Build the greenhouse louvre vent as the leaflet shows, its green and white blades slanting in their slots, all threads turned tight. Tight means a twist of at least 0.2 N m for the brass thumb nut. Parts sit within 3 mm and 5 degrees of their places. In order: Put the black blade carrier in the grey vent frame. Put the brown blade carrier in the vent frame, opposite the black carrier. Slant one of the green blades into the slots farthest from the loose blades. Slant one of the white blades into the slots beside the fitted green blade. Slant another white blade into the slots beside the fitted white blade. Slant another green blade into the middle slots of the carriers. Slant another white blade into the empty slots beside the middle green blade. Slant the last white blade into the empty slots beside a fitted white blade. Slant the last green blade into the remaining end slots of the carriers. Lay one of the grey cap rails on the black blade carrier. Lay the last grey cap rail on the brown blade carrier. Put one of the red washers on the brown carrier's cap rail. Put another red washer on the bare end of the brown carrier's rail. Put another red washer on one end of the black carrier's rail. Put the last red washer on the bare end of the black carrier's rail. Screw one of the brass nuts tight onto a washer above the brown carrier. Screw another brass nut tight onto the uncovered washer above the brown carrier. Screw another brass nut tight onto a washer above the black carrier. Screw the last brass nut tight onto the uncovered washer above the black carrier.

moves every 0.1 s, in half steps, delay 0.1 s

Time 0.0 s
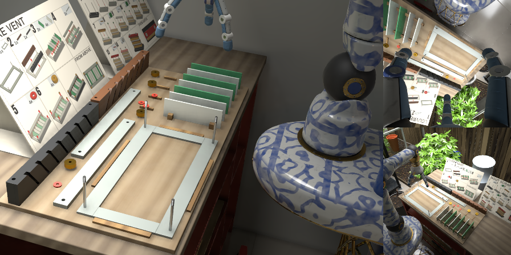C531 R508598505499600500472500404142t500418647i571541647m429541647e590534507

hold
R496502500t500506500i495497500m505497500
R488508499500502500500t500512500i490494500m510494500
R477514498500506500500t500511500i490494500m510494500
R468522497500508500500t500509499i491495499m509495499
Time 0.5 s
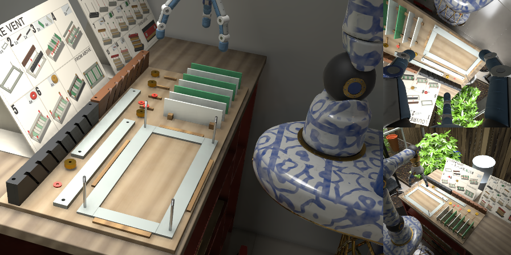C531 R506599505499600500471500404130t500427647i563536647m437536647e589534507

R454532497500510500500t500506500i491495500m509495500
R442540494500512500500t500505500i490495500m510495500
R430548493500514500500t500506500i490494500m510494500
R424552493501516502500t500507500i490494500m510494500
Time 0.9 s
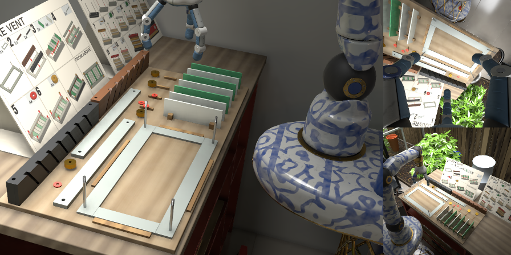C531 R496607504500600500463500407108t500435647i552530647m448530647e579535507

R421554492499518503500t500508500i490494500m510494500
R420554493499518503500t500508500i490494500m510494500
R421554492501516502500t500508500i490494500m510494500
R421554492501516502500t500508500i491495500m509495500
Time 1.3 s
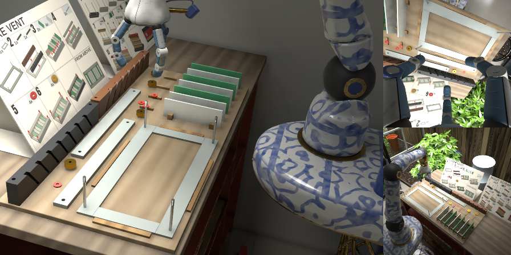C531 R479618502500600500452500412083t500445647i541523647m460523647e562540507

R421554492501518502500t500509500i495497500m504497500
R420554493499518503500t500510500i496498500m504498500
R420554493499516503500t500504500i498499500m502499500
R420554493499516503500t500506499i489494497m511494497
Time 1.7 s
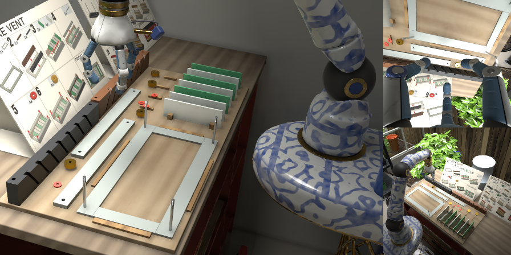C531 R463629501500600500442500419066t500456647i534519647m466520647e545549506

R421556492501516502500t500503500i499500500m501500500
R423558492501516502500t500505500
R429560494501516502500
R438558496499514503500i503501500
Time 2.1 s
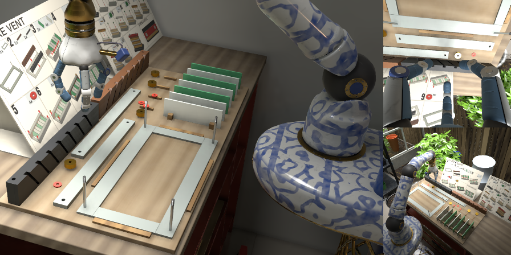C531 R447641499501600500433501426059t500460647i531518647m469518647e528564504

R452554496500510504500
R471548498500506504500i501500500
R487540500
R496532500
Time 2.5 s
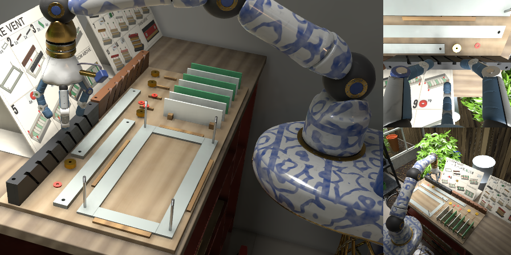C531 R438652498500600500428500431060t500462647i533519647m468519647e519578503

R500522500500500500500
R500514500
R500508500
hold
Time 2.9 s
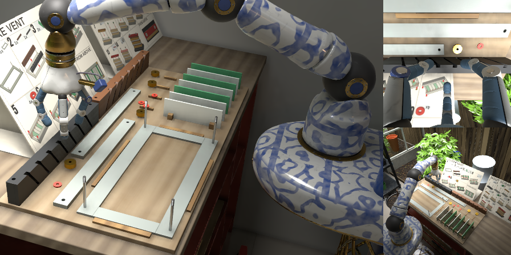C531 R438657498500600500428500431060t500462647i533519647m468519647e518580503

hold
R498502501
R495510503
R490520502
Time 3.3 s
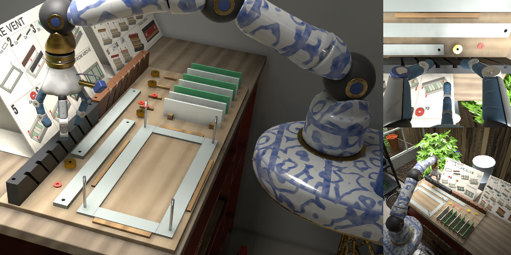C531 R438657498499600500428500431060t500462647i533519647m468519647e518580503

R492526502
R497530499
R500526500
R500518500
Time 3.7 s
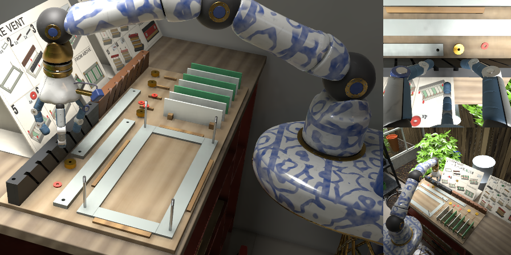C531 R436663498500600500428500431060t500462647i533519647m468519647e516584503

hold
R500502500
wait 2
Rt500504500i495497500m507496502
Rm508495501
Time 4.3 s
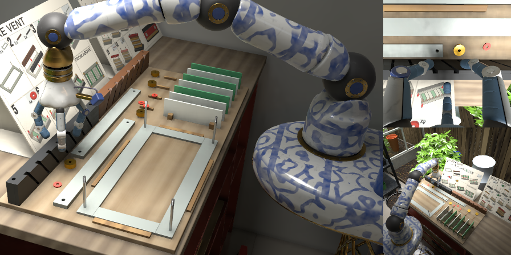C531 R436665498499600500428500431060t500462647i533519647m468519647e516584503

Rm509494500
Rm511493498
Rt500501500m511494498
Rm511494497
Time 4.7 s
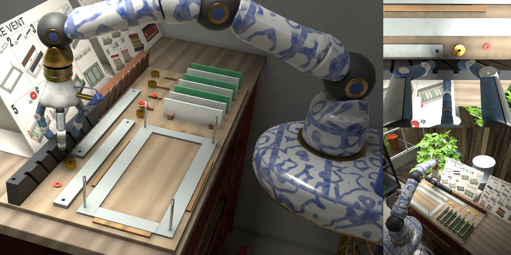C531 R436665498499600500428500431046t500466647i528516647m478513647e516584503

Ri499500500m511494497
Rm512493496
Ri497501500
Rt500502500i495502499
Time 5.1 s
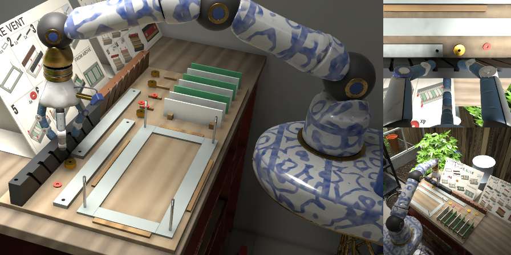C531 R436665498499600500428500431043t500465647i529515647m482510648e516584503

Rt500503500i494502499
Rt500504499i493503498
Rt500504499i492503498
R500496500
R500490500
R500476500
R503462501500502500500
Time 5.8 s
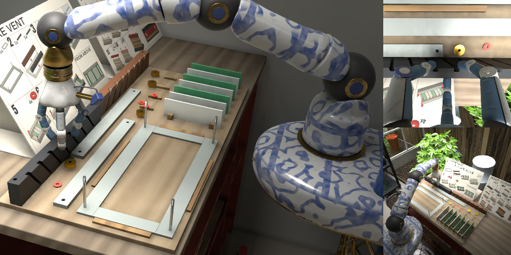C531 R436664498500600500428500431042t500466647i528517646m482511648e516584503

R513454499500514500500
R524450495500528500500
R542454491500548500500
R554462488499562498500
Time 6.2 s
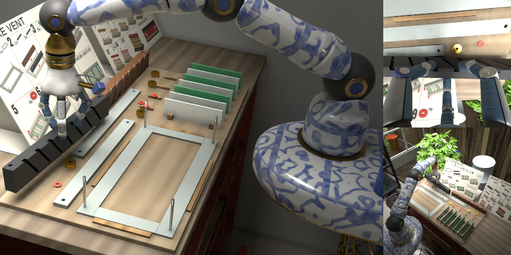C531 R439656498499600500421500438042t500466647i528517646m481511648e519578502

R561468489499570498500
R563470488501574497500
R563474488501574497500
R563478488501574497500
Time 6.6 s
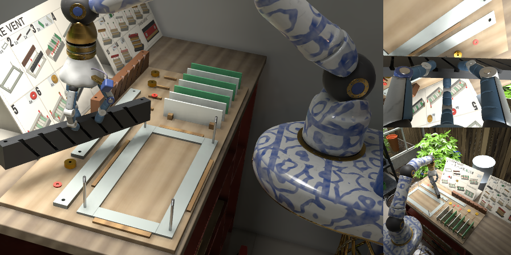C531 R451649496500600500402500483042t500467647i527517646m481511648e529564499

R565480487501574497500
R565478487501574497500
R563478488500574496500e549464477
R563480488500574496500
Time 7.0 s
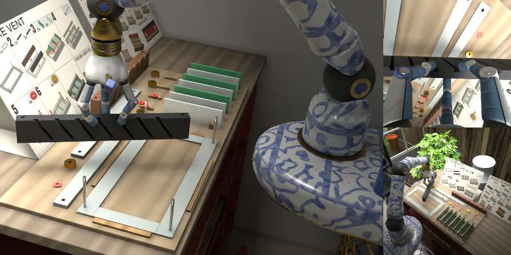C531 R464645493500600500407500536042t500467647i527517646m481511648e540554495

R562480487501574497500
R563480488501574497500
R563480488501574497500
R563480488503576496500
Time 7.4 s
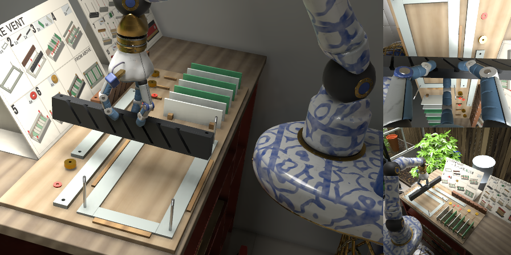C531 R477642490501600499438502579042t500467647i527517646m481511648e551547492

R563480488503574496500
R563480488502574495500
R563480488502574495500
R562480487503574496500
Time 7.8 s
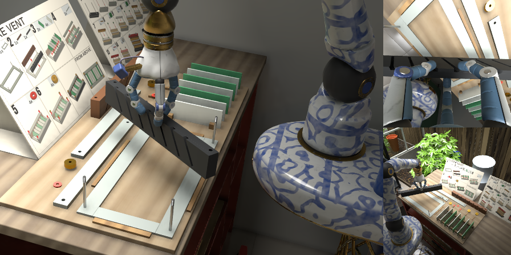C531 R490638488502600498489502599042t500467647i527517646m481511648e563541492

R563484488503574496500
R563488488503574496500
R558494488503568496500
R550500490503560496500
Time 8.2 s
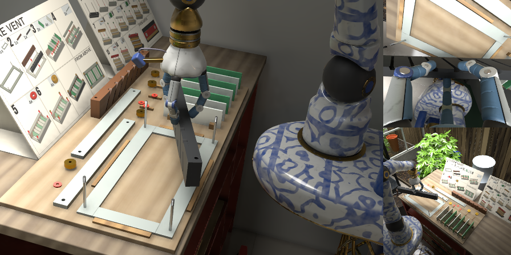C531 R504635485503600498541501591042t500467647i527517646m481511648e574537497

R537512494503544496500
R522522496501530497500
R512526497
R504524500499504498500
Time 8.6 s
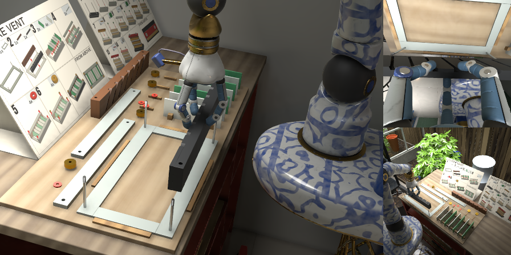C531 R512638484504600498570499572042t500467647i527517646m481511649e579535500

R501518502
R500512500
R500504500
hold
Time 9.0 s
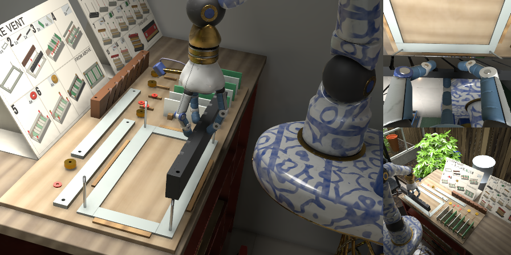C531 R512642483505600498571498571042t500467647i527517646m481511649e577536498

hold
hold
R500498500
R496500497
R493500494501500502500
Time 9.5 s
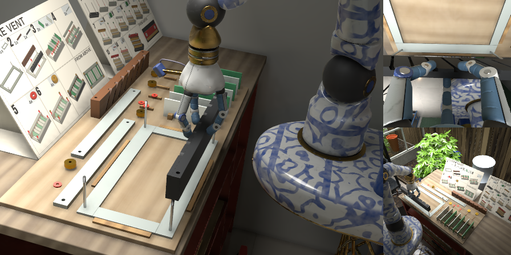C531 R512643483504600498571499571042t500467647i527517646m481511649e577536498

R490500493499498503500
R494502496
R497506499
R500508500
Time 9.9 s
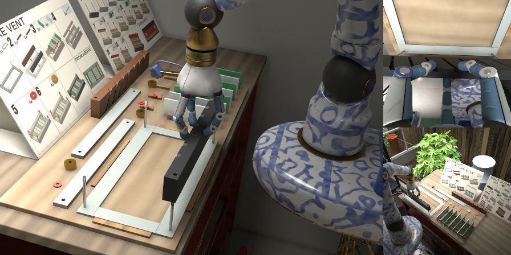C531 R511643482503600497570500571042t500467647i527517646m481511649e576536497

R501508502
R501506502
R500506500
hold
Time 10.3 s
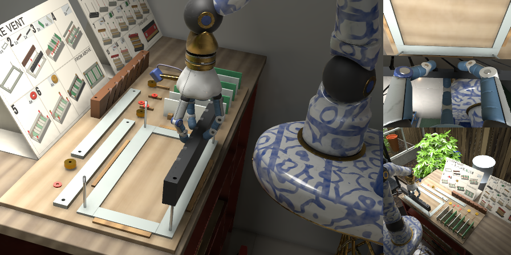C531 R511645483503600497570500571042t500467647i527517646m481511649e575537496

R500500500
hold
hold
R500508500
R502518499
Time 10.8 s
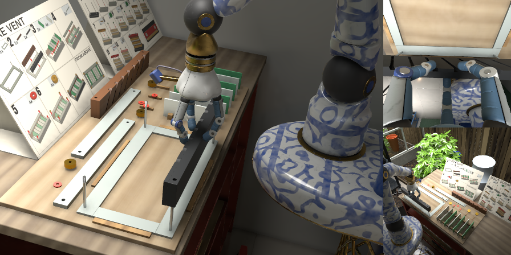C531 R511646482503600497570500571042t500467647i527517646m481511649e575537496

R502532499
R500540500
R500544500
R500544500
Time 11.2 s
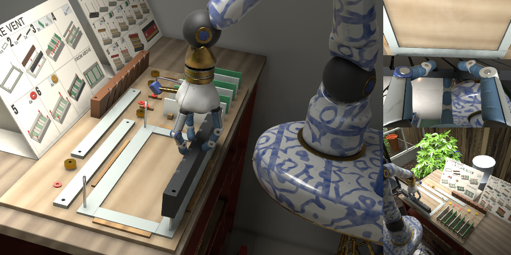C531 R511654482504600497570499571042t500467647i527517646m481511649e571538493

R501538502
R501530502
R501520502
R501514502
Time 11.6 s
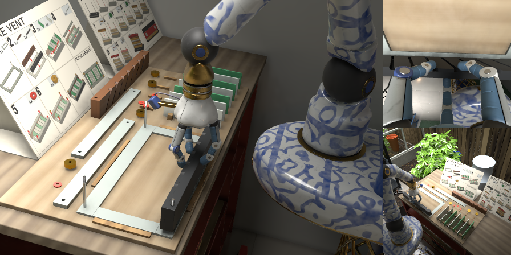C531 R511662482504600497570499571042t500467647i527517646m481511649e566541489

R500508500
hold
hold
hold
R500500500t500499500i501499500m509495496
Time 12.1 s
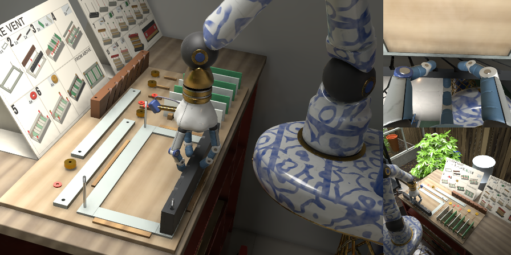C531 R511663482503600497570500571043t500466647i528516646m481511648e564541488

Rt500499500i500499500m503498499
Ri500501500m499500500
R500498500t500499500i500502500m499501500
R500494500t500498500i501502500m498501500
R502490499t500497500i502502500m498501500
R500476500t500494500i506504500m495503499
R500462504t500494500i507504500m491506498
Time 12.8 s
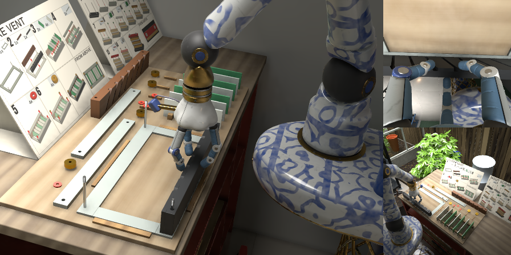C531 R511662482503600497570500571047t500464647i529518646m479512649e565541489

R491456519t500497500i505502500m488507498
R481456540t500501500i501500500m491505499
R465466571t500503500i498498500m495503499
R452476600503502501500t500503500
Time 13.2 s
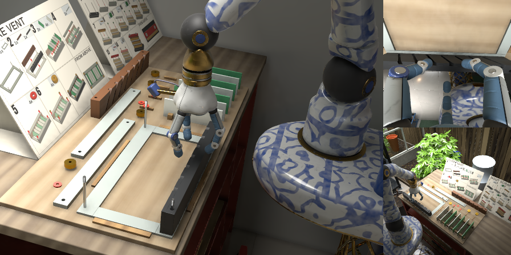C531 R509654486503600497570500571063t500459647i535521646m468518647e569539493

R446486616e461512507
R443490619
R443494619501500502500
R441496625502500504500
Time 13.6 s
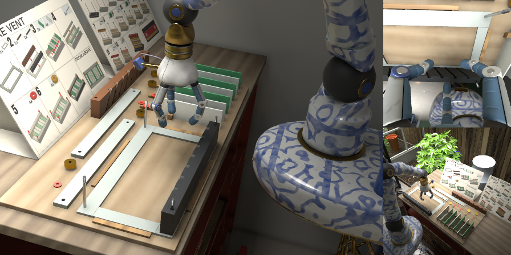C531 R498650509503600498571499571060t500462647i533519646m467519646e562541496

R442494622
R444494621504502503500
R442494622
R440494623
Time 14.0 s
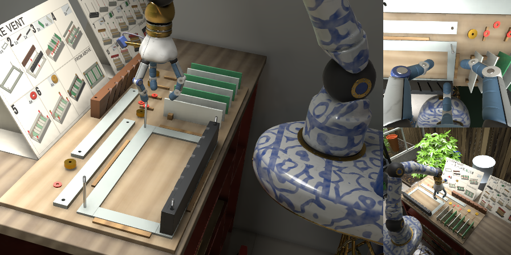C531 R486649535502600499571499570060t500462647i533519646m467519646e548547502

R440494623502502504500
R441496625
R443496624
R442496622502500504500
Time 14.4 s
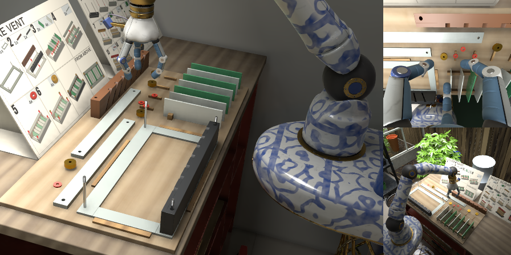C531 R474647561502600499572499570060t500462647i533519646m467519646e534558514

R444502617503500505500
R448512606
R461526578504502503500
R477536546
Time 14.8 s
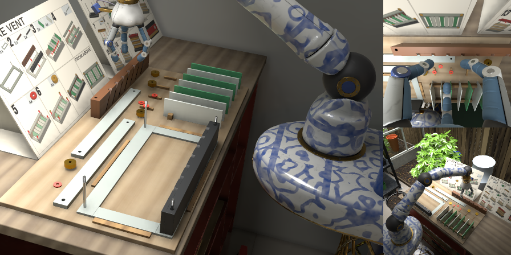C531 R463648585501600500572500570060t500462647i533519646m467519646e524577533

R489534518
R494530505
R498522501
R499514498
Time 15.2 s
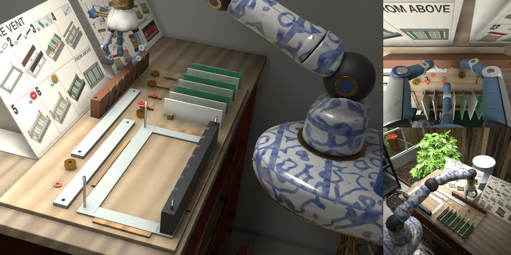C531 R460655591500600501572499569060t500462647i533519646m467519646e522586539

hold
hold
hold
R500512500
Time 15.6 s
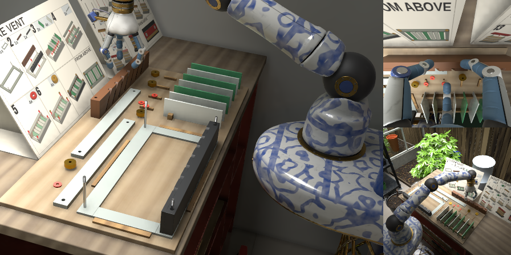C531 R459657591500600501572499569060t500462647i533519646m467519646e522586539

R502526499498500501500
R502532499
R500530500
R500526500
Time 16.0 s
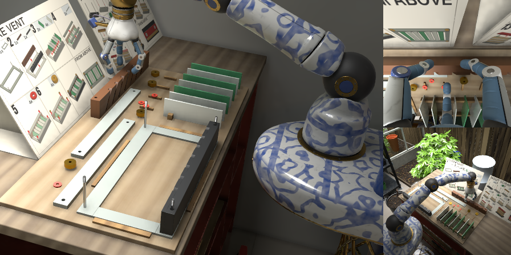C531 R460662591499600500572500569060t500462647i533519646m467519646e522587539

R500518500
R500508500
hold
hold
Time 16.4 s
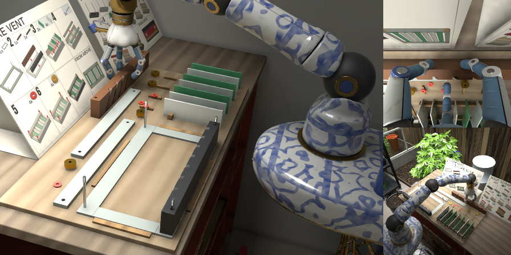C531 R460665591499600500572500569060t500462647i533519646m467519646e521588539

R500500500
Rt500504500i495497500m509495500
Rm506497502
Rm508496501
Rm509495500
Rm510494499
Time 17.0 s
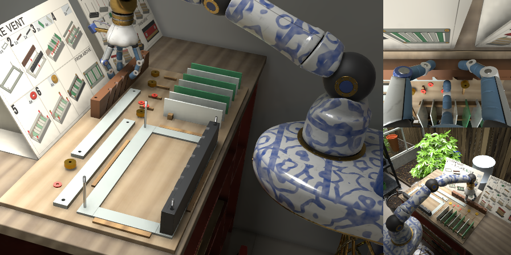C531 R460665591499600500572500569050t500466647i529517646m473516648e521588539

Rm510494498
Rm510494498
Rm511494497
Ri498501501m511493496
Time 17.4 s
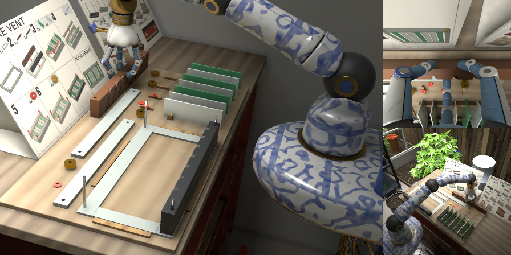C531 R460665591499600500572500569043t500466647i529516646m481511647e521588539

Rt500501500i496501501m511493496
Rt500502499i494502500
Rt500503499i493503500
Rt500504498i492504498
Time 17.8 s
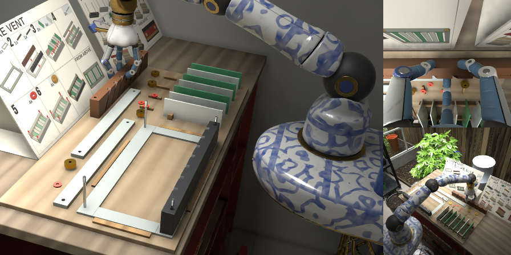C531 R460665591499600500572500569043t500465647i529515647m482510648e521588539

hold
R500496500
R500490500
R501476497
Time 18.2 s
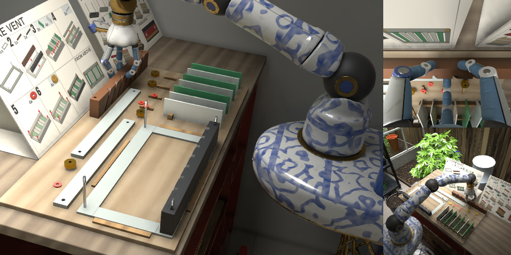C531 R459665591499600500572500569042t500466646i528516647m482510648e521588539

R501462493
R503452468
R507446439
R510448407
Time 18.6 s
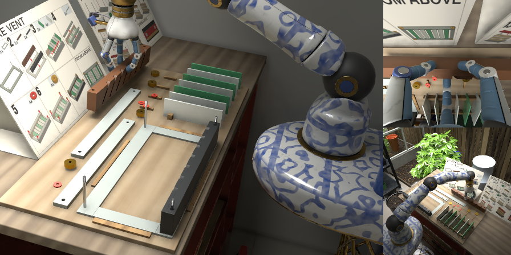C531 R460658587499600500572500569042t500467646i527517647m481510649e522584537

R511454391
R512464384499498498500
R514468383498498496500
R512468380
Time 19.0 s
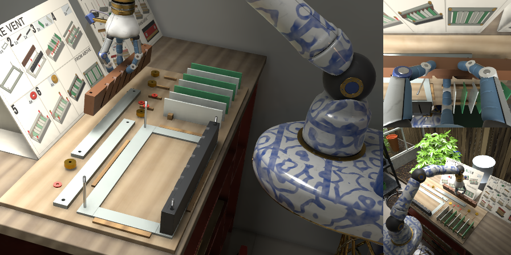C531 R462649565499600500572501570042t500467646i527517647m481510649e527568521

R512468380498500496500
R513468381e531466433
R513468381
R511468382
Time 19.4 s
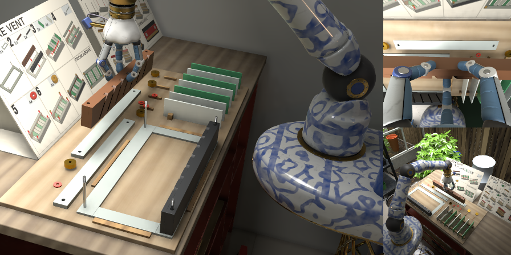C531 R465643540500600500572500570042t500467646i527517647m481510649e534558506

R511468382498498496500
R511470382
R512472384
R512478388
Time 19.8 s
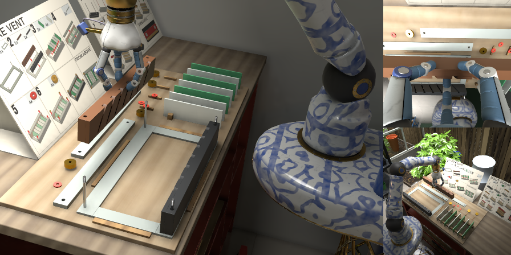C531 R467637515501600499571500570042t500467646i527517647m481510649e541553495

R511490400
R506510427496500497500
R504524456
R501528482
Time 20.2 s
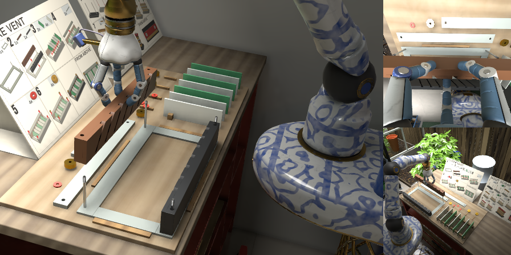C531 R469637496502600498571500570042t500467646i527517647m481510649e546551488

R502524495500500500500
R503518501
R501512502
R500506500
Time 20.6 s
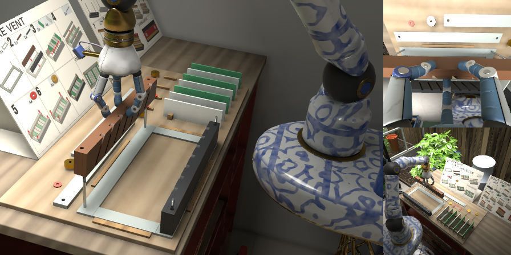C531 R469642495502600498571500570042t500467646i527517647m481510649e544553486

hold
hold
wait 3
R501500502501498497500
R501502502502496495500
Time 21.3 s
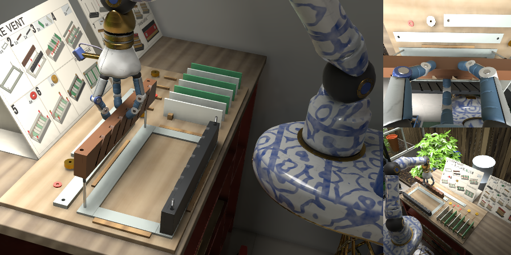C531 R469643495502600498571500570042t500467646i527517647m481510649e544553486

R501504502
R501506502
R503506501
R500506500
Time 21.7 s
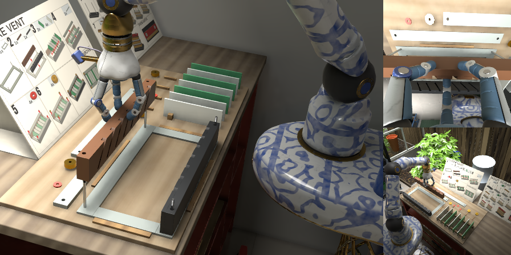C531 R469644495505600499570497572042t500467646i527517647m481510649e543554486

R500506500
R500506500
hold
R500500500
